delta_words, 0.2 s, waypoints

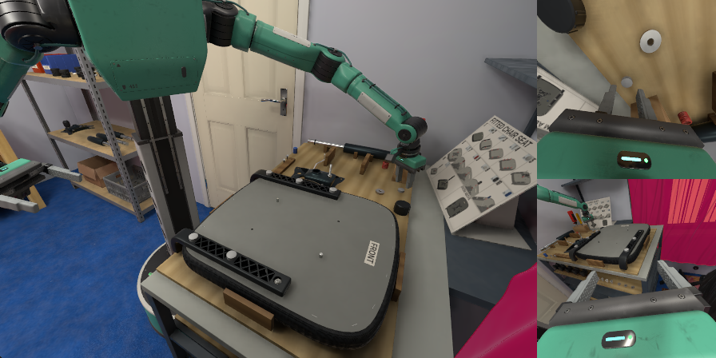R -486 294 455, 96 26 -7, -8 1 -100, 110. L 497 467 763, 19 98 7, -33 0 94, 37. Base. Camera 523, -1 51 86, 100 1 0

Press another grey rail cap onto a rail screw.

R right 0 L down 16 near 1 B500500500
